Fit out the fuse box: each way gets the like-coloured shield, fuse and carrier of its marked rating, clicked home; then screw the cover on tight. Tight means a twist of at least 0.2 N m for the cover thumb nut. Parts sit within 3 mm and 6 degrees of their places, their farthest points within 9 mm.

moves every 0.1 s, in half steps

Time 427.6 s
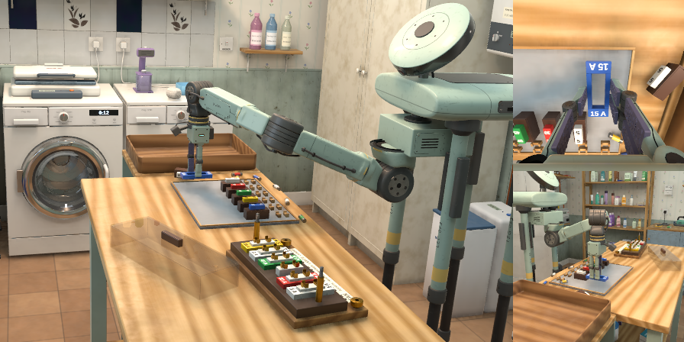C516 R465656781499600501468499595035e527609717

R539460399500498498500
R540472395
R542478393
R542484391500498498500e556496414
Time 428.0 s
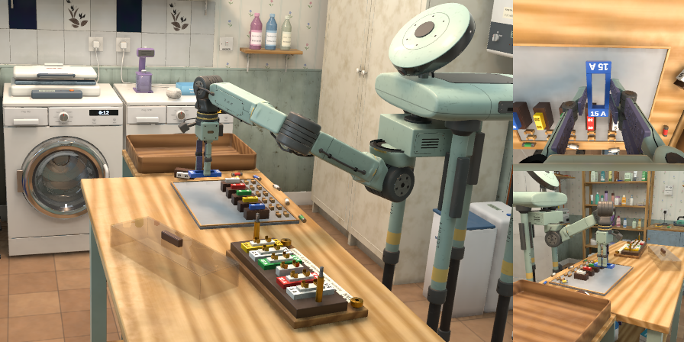C516 R473649760500600501467499594035e538605698

R542486393
R542486391
R542486391498498498500
R542486391
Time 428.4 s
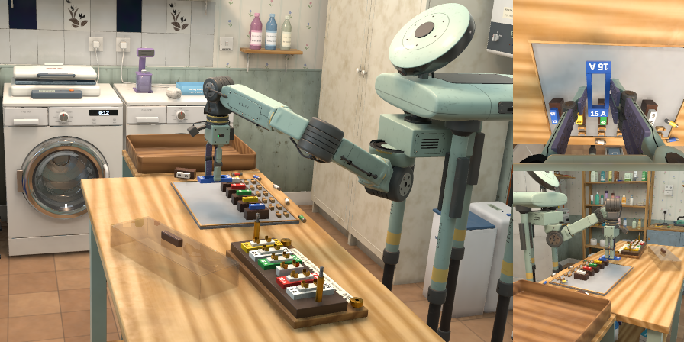C516 R482646738500600501466499594035e551604682

R540486393
R540486393
R542486393500498500500
R542486393
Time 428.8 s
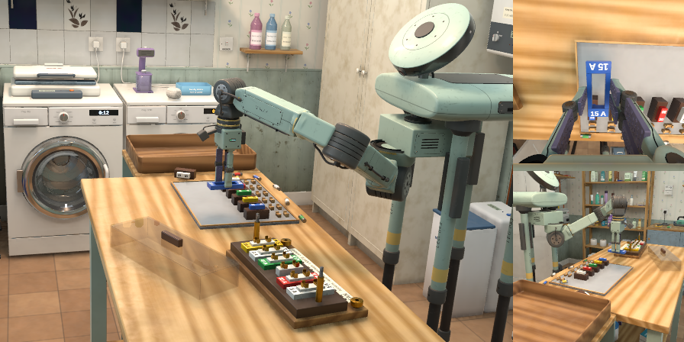C516 R490644716500600500465499594035e566605670

R540486393500498498500
R542486393500498498500
R542486393e562514467
R542486391498498500500e560516471
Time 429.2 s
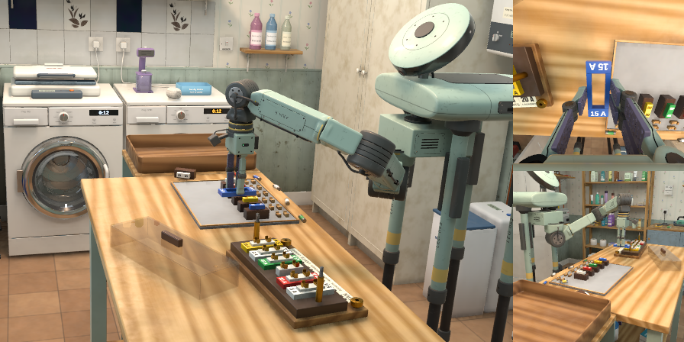C516 R499641694500600501464499593035e580607663

R540486393
R542486391500498498500
R540486395500498498500
R542488393
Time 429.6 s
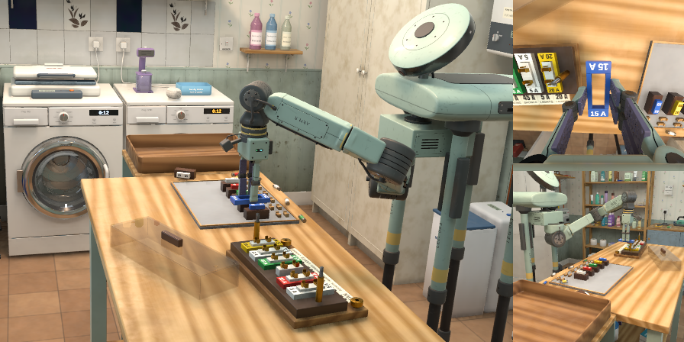C516 R508638671500600501463499593035e591609659

R542486393498498500500
R542486391
R540486395
R540488395500498500500
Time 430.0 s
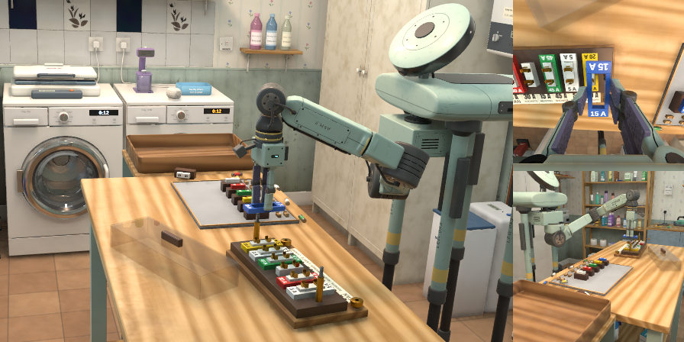C516 R516635649500600501462499592035e598610657

R542492393e524482504
R542496393498498500500e520484504
R542506393e514494501
R539524399498498500500
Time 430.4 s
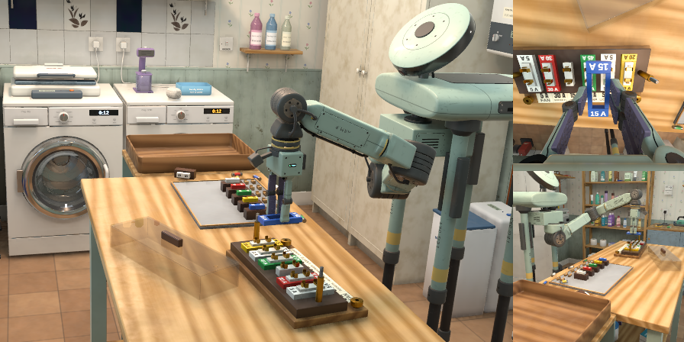C516 R525634628500600501461499592035e602609657

R533546411
R525568432
R515572459
R505556484
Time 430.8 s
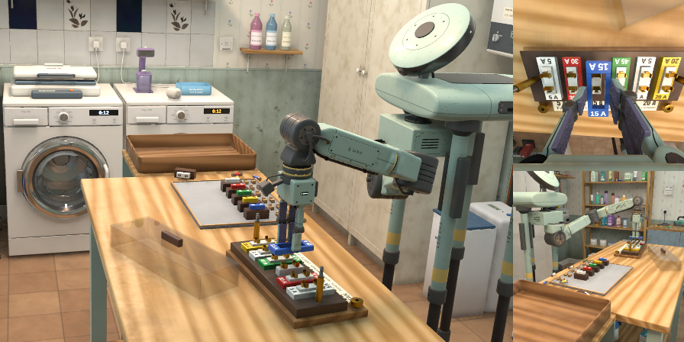C516 R531646613500600501460499592035e605615655

R500532498
R500512502500498500500
R500504500
hold
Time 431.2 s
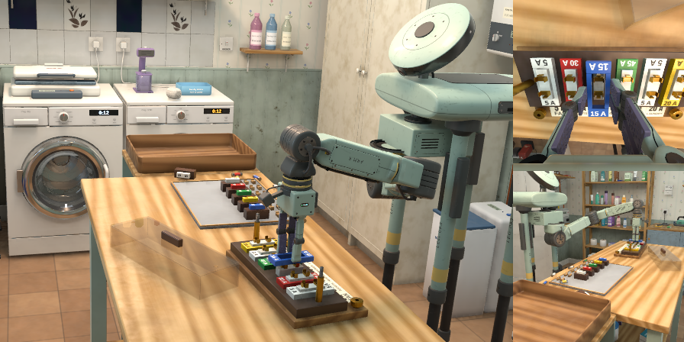C516 R531650613500600501459499591035e606617654

hold
R498508500
R498518500
R498530500
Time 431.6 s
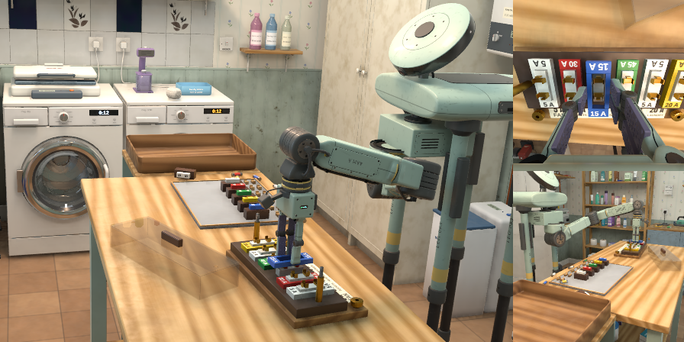C516 R531652613500600501459499591035e606618654

R500534500
R500530502
R500522502
R500512500
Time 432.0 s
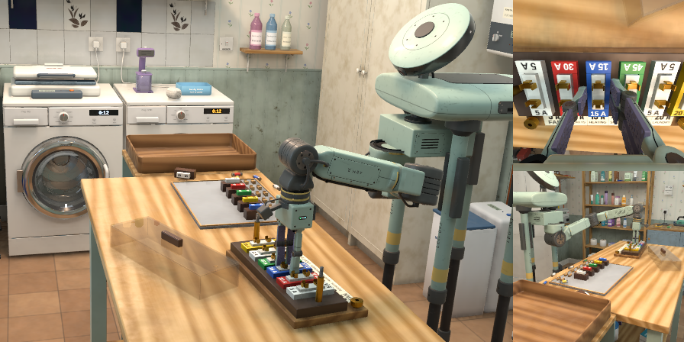C516 R531658613500600501459499591035e608621653

hold
hold
R500502500500500498510
R500502500500500498505
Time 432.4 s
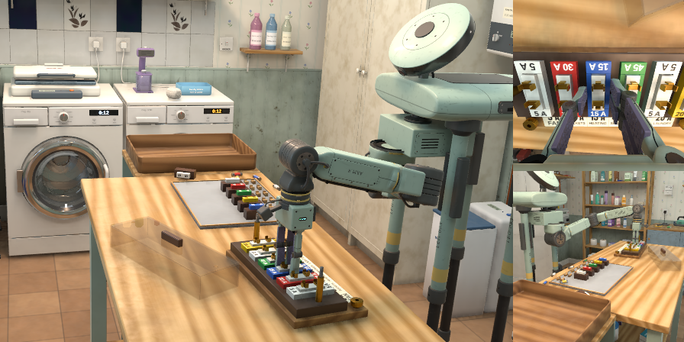C516 R531658613500600500459500591037e608621653

hold
hold
R500494500
R500480500
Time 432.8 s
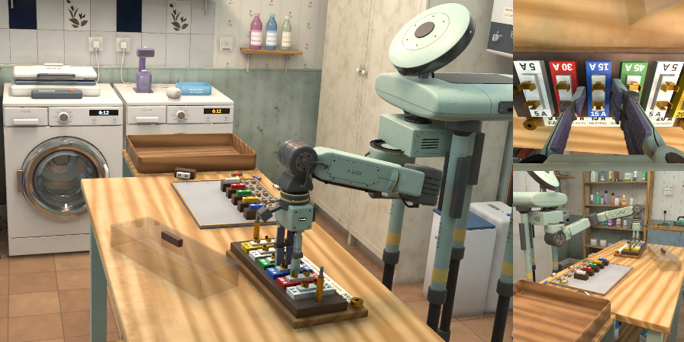C516 R531658613500600500459500591040e607620653

R500464506
R501452518500502500500
R505454544500502500507
R512466575500504500500
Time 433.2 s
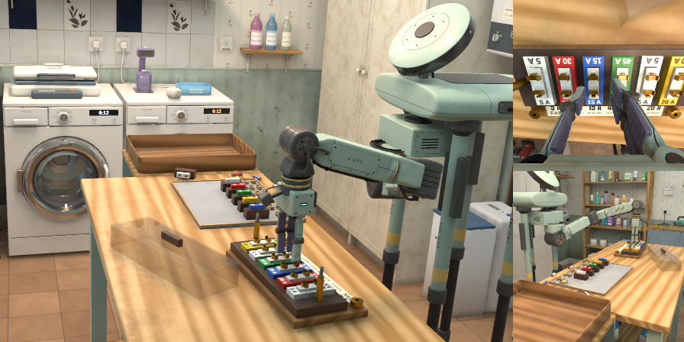C516 R531650617500600500460500592042e608616654

R515482599
R516492613500504500500
R517500615500504500500
R519504615502504500500
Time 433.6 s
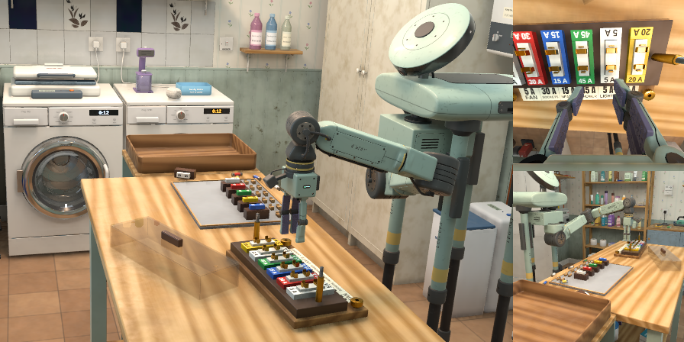C516 R534647638500600499463501593047e618614656

R519506617502504500500
R518508613502504500500
R516510613502504500500
R516510613504504500500
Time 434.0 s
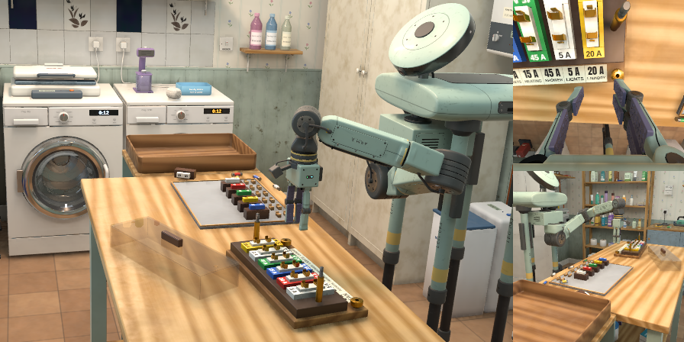C516 R538649661500600499465501594047e624613657

R517508617502504500500
R517508615502504500500
R517508617502504500500
R517510617502504500500
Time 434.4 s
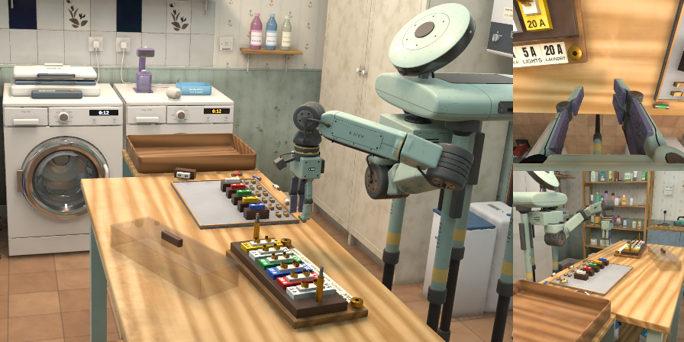C516 R541651685500600499468501595047e625609659

R517510615502504500500
R517512617504504500500e459500493
R516514613504504500500e443510488
R516520611502506500500e437498495
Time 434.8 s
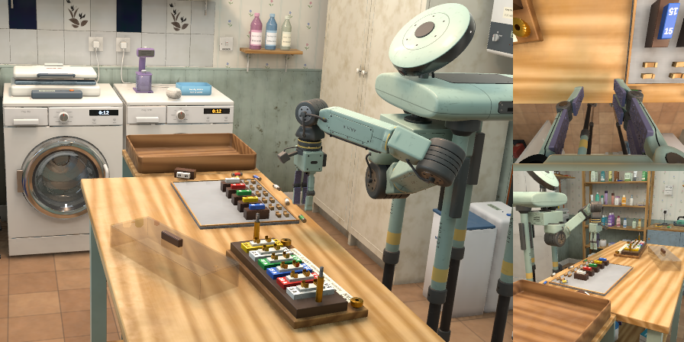C516 R545653708500600499471501596047e618608658

R514528605e430496497
R513538593502504500500e423508494
R509544568e440510496
R505540534e468510498
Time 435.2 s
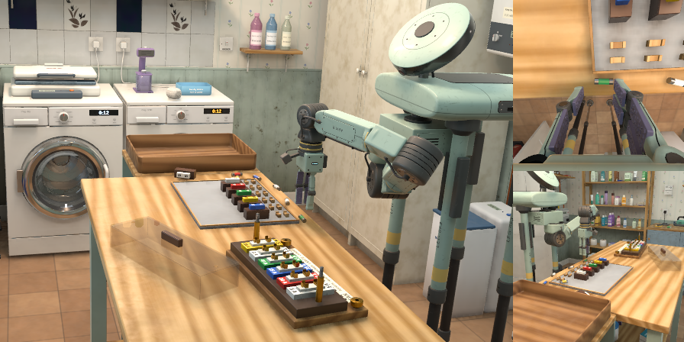C516 R547660726500600499474501596047e604607658

R501528512
hold
hold
hold
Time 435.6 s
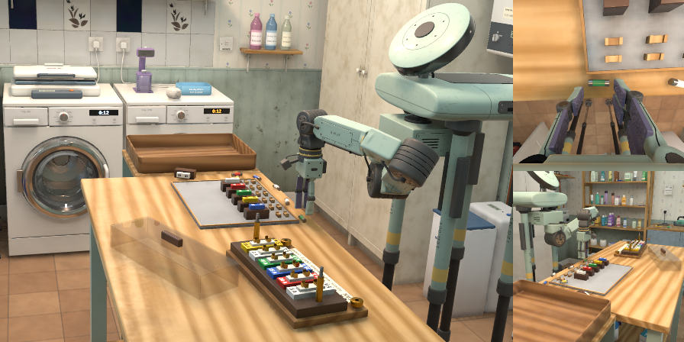C516 R547664728500600499473501596047e603608657

R500512502
R498524502
R498530502
R500526500
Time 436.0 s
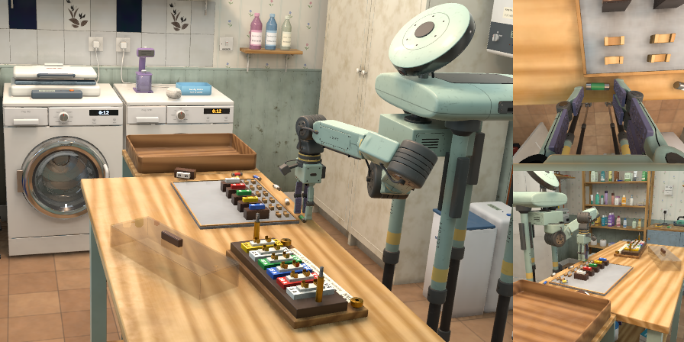C516 R547668728500600500473500596047e602609657

R502516500
hold
hold
R500498500500500500481
hold
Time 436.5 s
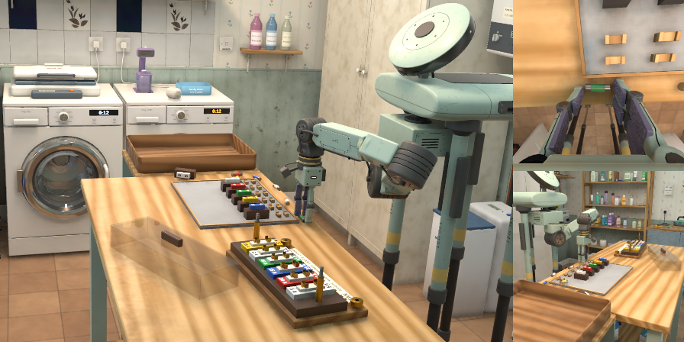C516 R547670728500600500473500596047e602610657

hold
hold
hold
hold
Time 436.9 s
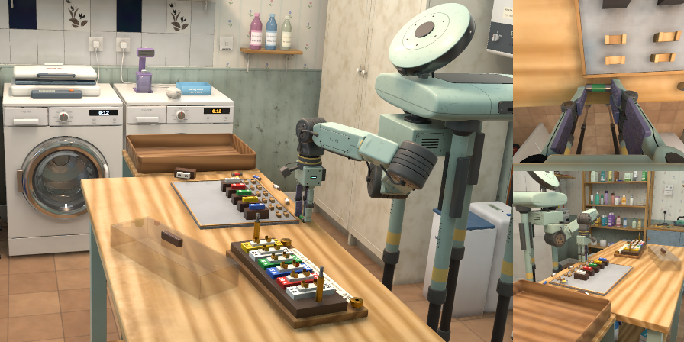C516 R547670728500600500473500596037e602610657

hold
hold
R500498500
R498488498500502500500
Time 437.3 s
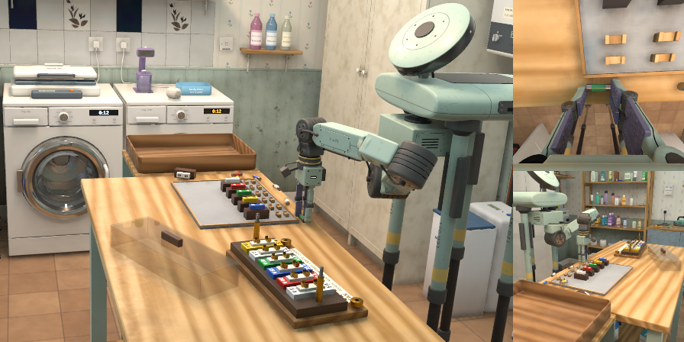C516 R547670728500600500473500596037e602610657

R498472494500506500500
R494458468500516500500
R488450441500528500500
R482454415502536500500
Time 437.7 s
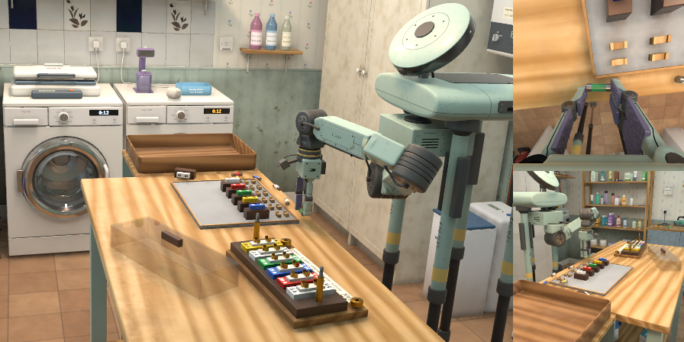C516 R546662722500600500484500599037e606613656

R481462403500538500500e541536489
R480470395498540498500e550510498
R478474391498540500500e553492506
R478478391498540500500e547482511
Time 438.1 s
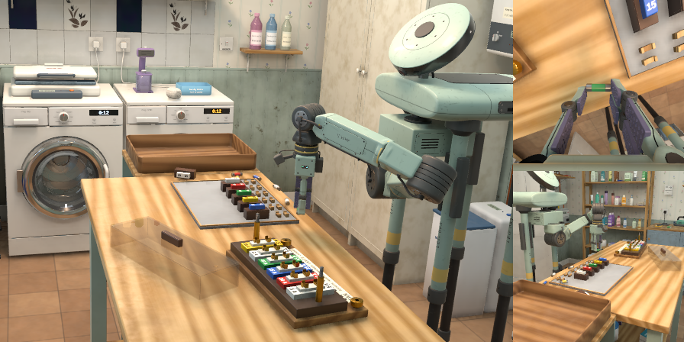C516 R542655701500600501512499599037e615617654

R478480389498540500500e535486509
R478480389498542500500e523486508
R476480388498542500500e514490505
R478480389498540500500e502494502
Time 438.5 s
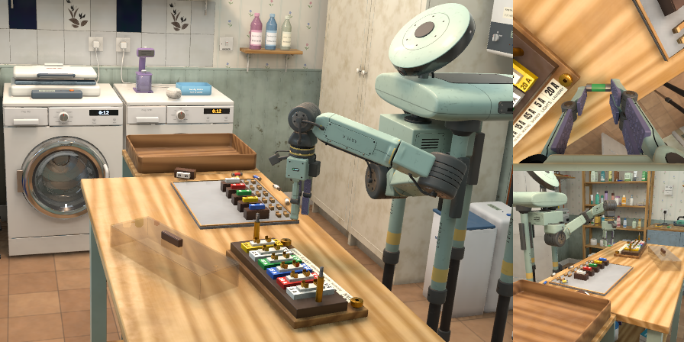C516 R537650679501600501540499592037e621615656

R478482389498540500500e498488504
R476480390498542502500e490488503
R476480388496542502500
R476482390498540500500e472492500
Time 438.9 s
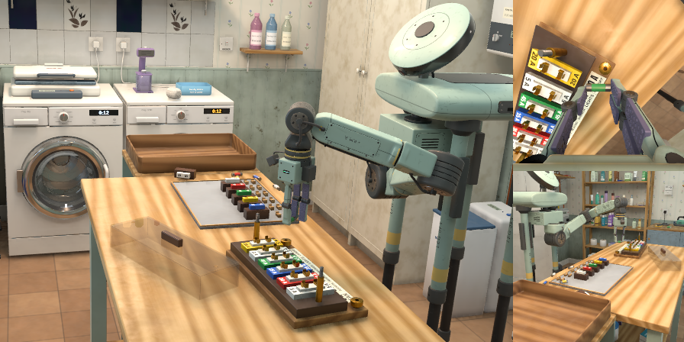C516 R533646657500600501564499576037e618614656

R478486389498540500500e468480504
R476488388498542500500
R476494390496540502500
R479510401496536500500
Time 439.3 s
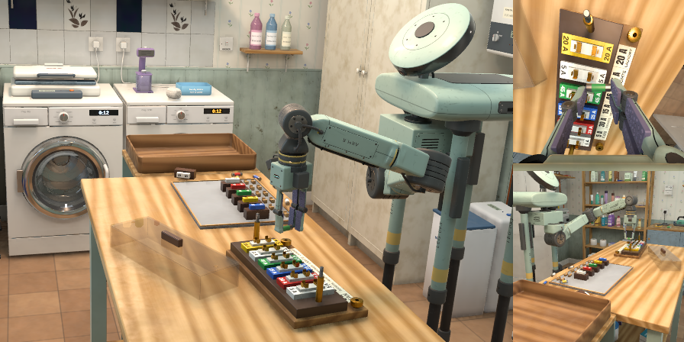C516 R529644634500600501583499555037e610613656

R482522419496532500500
R488530449498522500500
R494530478498512500500
R498520494
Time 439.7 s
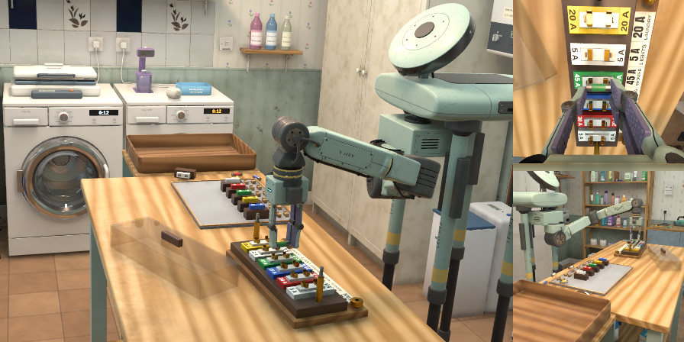C516 R526649623500600501591499541037e606616654

hold
R500502500
hold
hold
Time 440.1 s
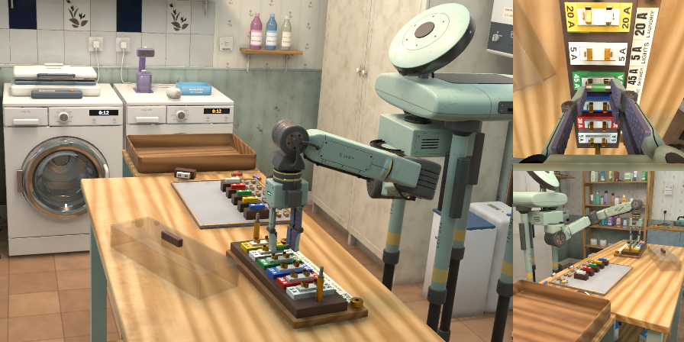C516 R526650623500600500591500541037e606617654

R500506500
R500512498
R502516498
R500514500500500500510
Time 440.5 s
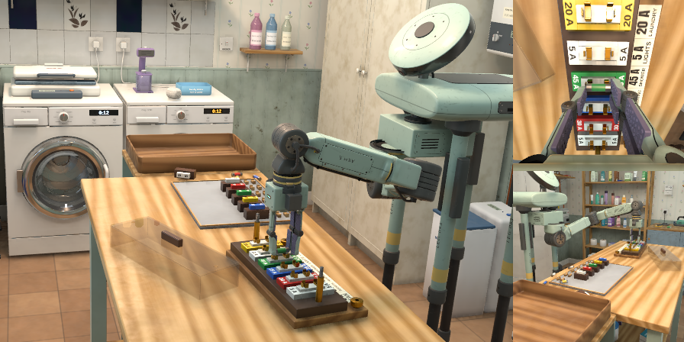C516 R527652622500600500591500541037e606618654

R500508500500500500506
hold
hold
R500498500
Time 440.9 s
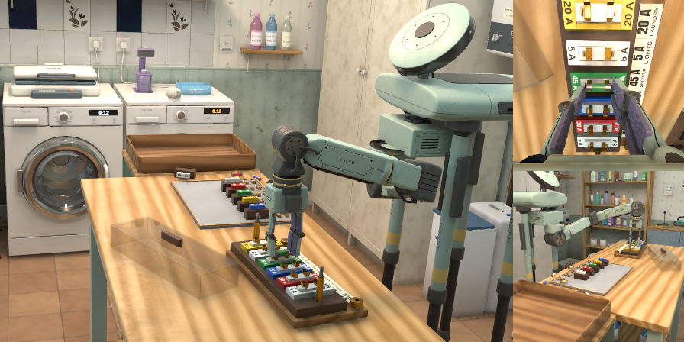C516 R527653622500600500591500541043e607618654

R500492500
R500484502
R503486510
R505492518
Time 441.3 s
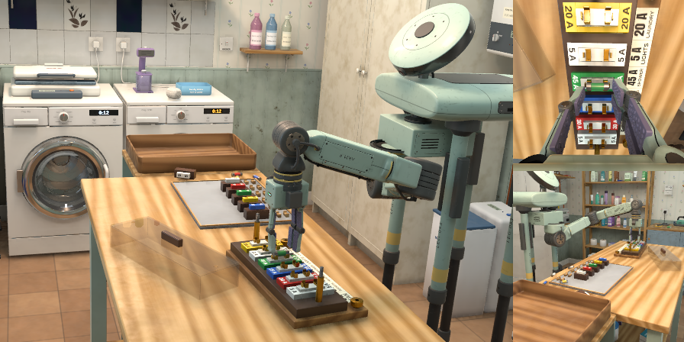C516 R527651624500600500591500541043e607617654

R505498514
hold
hold
R500500500500500500464
hold
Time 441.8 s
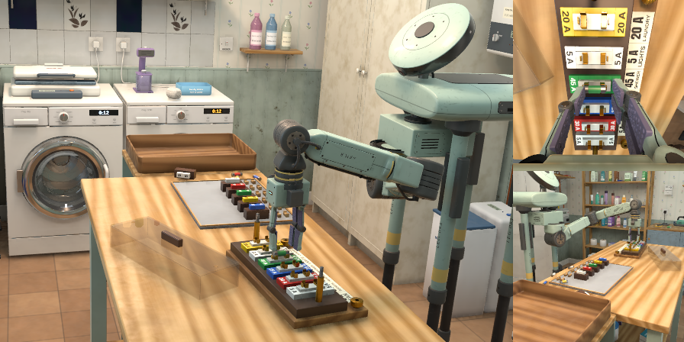C516 R527650625500600500591500541043e608617654

hold
hold
hold
hold
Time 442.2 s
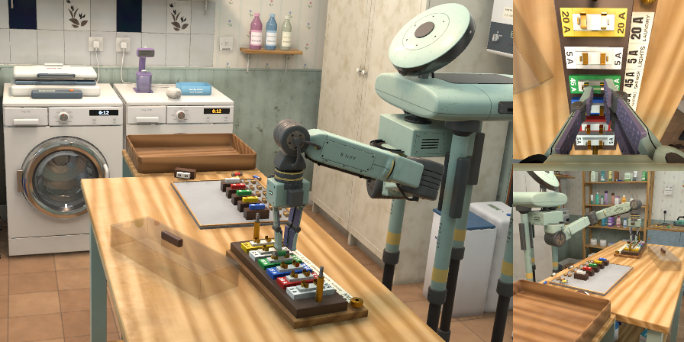C516 R527650625500600500591500541012e608617654

hold
hold
R500502500
R500510500
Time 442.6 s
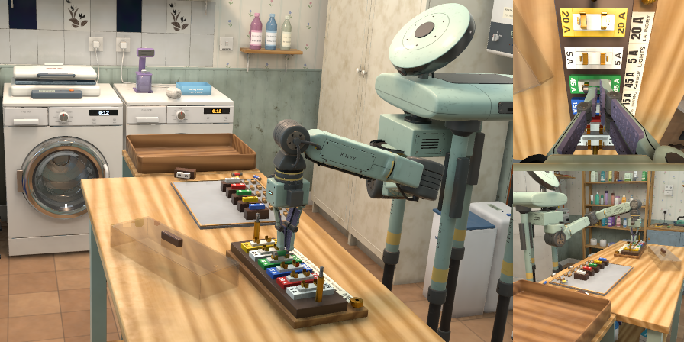C516 R527651625500600500591500541004e608617654

R500520500
R500526500
R500528500e508502499
Re506502500
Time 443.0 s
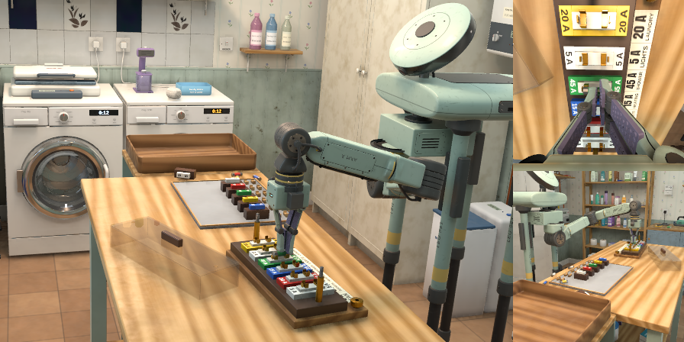C516 R527652625499600499591501541004e609617654

hold
R500522500e500500500
R500516500e502490504
R500508500
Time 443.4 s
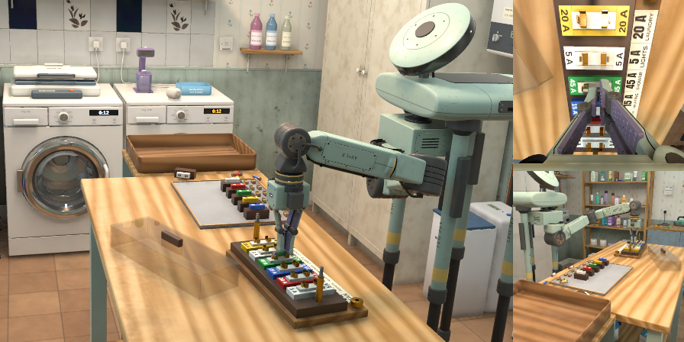C516 R527652625499600499591501541004e609615655

R500502500
hold
R500502500
hold
hold
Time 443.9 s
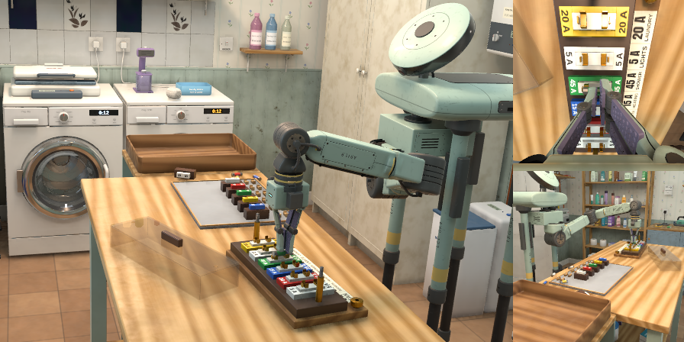C516 R527652625500600500591500541004e609615655

R502488502
R503474508500502500500
R503464536500504500500
R503466568500506500515
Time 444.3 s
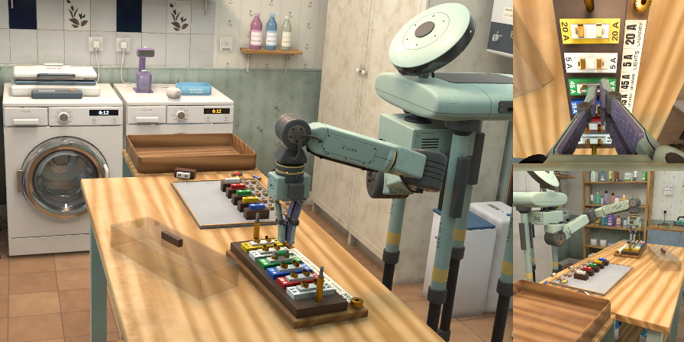C516 R528647630500600500592500539004e609612656

R505478596500508500500
R508490612500508500500
R509498620502508500500
R507504622502508500500
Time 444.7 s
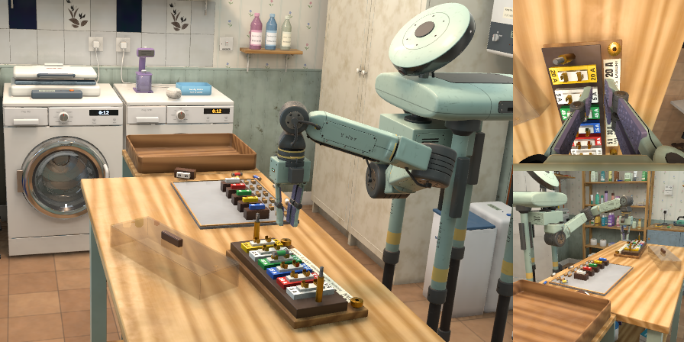C516 R529645652500600499594501534019e615609657

R507508622502508500500
R509510618502508500500e507486508
R509510620502508500500e498490506
R507510622502508500500e479512494
